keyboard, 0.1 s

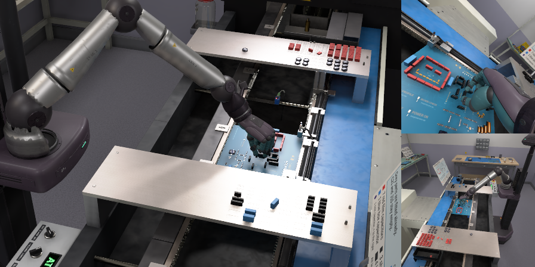R 195 1022 1388, 3 100 -2, 93 -3 -36, 5, tips 15 32 124, 16 60 125, 7 44 66, -10 42 59, -22 41 54. Base. Camera 1196, 1 57 82, 100 -1 0

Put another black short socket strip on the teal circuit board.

> f2 x5
